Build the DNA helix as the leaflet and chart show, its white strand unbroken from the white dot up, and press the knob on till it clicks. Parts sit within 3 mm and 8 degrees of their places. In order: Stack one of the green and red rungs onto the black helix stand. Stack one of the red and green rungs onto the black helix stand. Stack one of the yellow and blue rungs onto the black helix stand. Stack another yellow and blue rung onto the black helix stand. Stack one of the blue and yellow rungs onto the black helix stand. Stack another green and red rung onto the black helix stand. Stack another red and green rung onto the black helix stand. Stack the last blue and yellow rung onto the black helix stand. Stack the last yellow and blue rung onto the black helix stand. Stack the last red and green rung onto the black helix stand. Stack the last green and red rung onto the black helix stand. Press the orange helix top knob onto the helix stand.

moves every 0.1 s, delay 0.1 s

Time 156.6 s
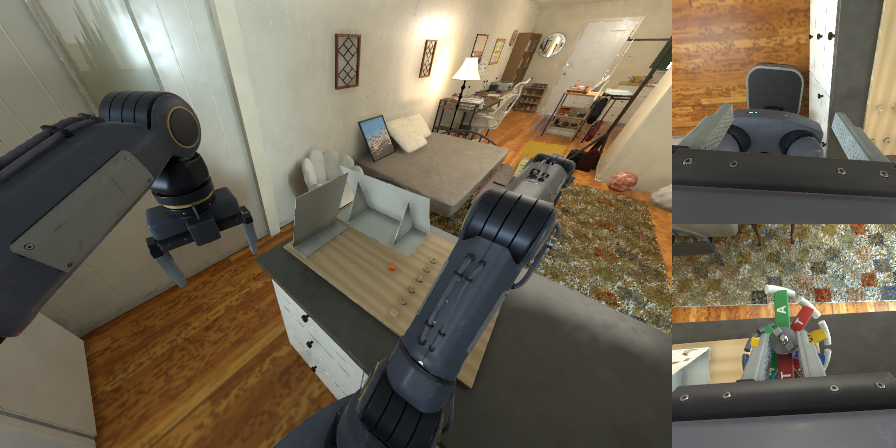C539 R644600396543576548574500433027e562550313 L450576316500600500579500561110e436539242

R499502499
hold
hold
R499500499500500501517
hold
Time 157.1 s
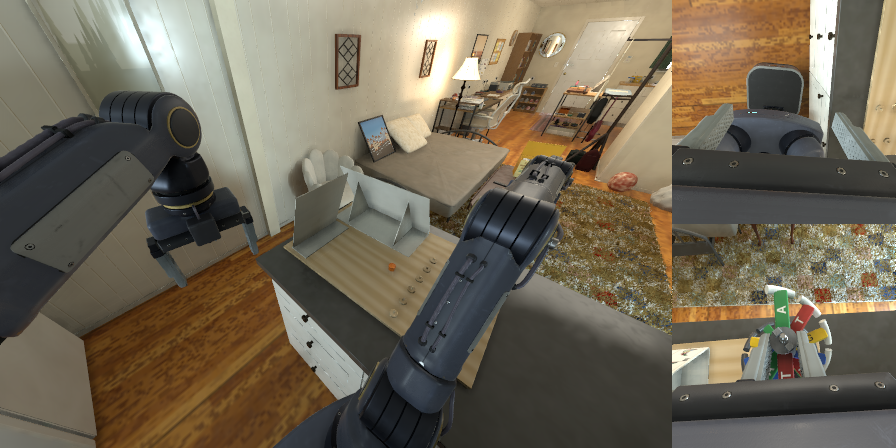C539 R644601396543576548574500433027e562550313 L450576316500600500579500561110e436539242

hold
hold
hold
hold
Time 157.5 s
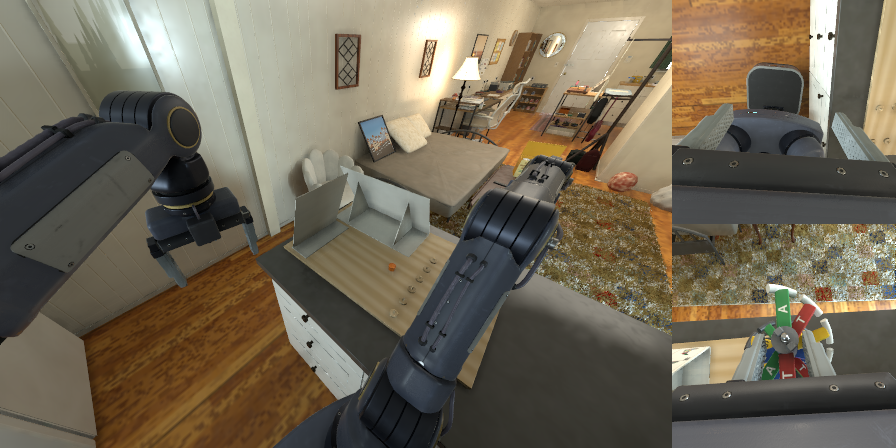C539 R643601396542577548574500433044e562550313 L450576316500600500579500561110e436539242

R498495494
R492489488
R483482480
R474476474
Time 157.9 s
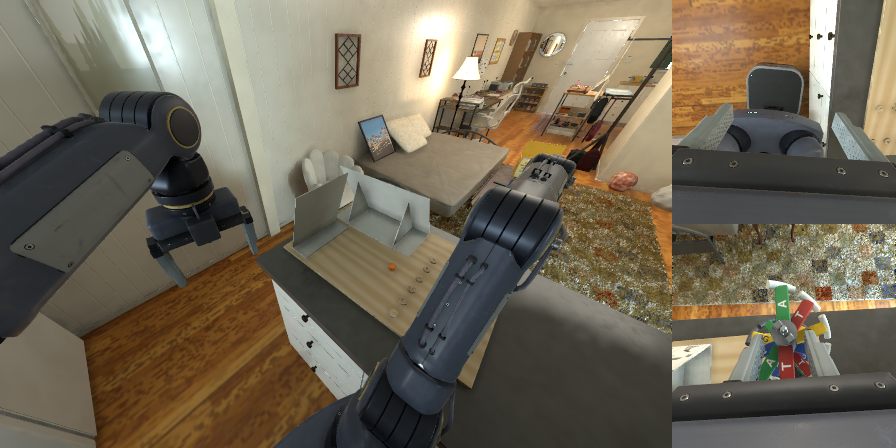C539 R641599393542577548574501433044e561549311 L450576316500600500579500561110e436539242

R462480473
R450490477
R444505486500500500500
R443520496
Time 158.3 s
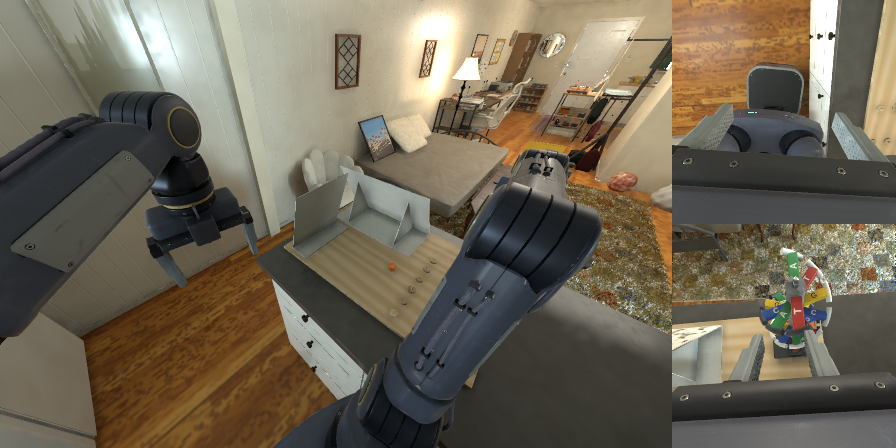C539 R624593383543576548574501433044e551539296 L450576316500600500579500561110e436539242

R446531504
R451536508
R451540509
R452542510500501500500
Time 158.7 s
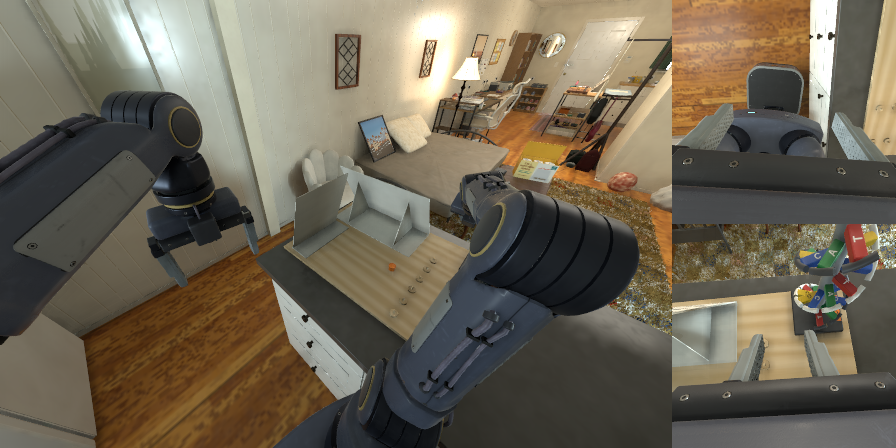C539 R601606385543576548574500433044e548537287 L450576316500600500579500561110e436539242

R453543510
R455544509
R456544508
R455545507
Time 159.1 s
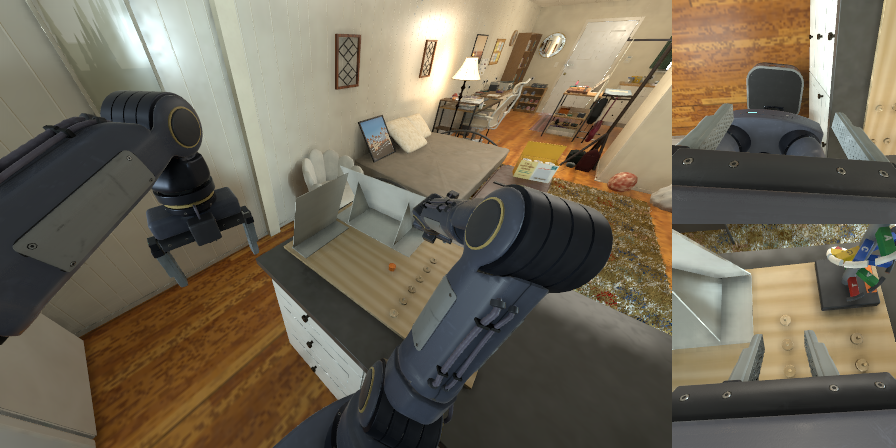C539 R581626390544576547574500433044e551539294 L450576316500600500579500561110e436539242

R457544506
R457544505
R460541503
R466535502
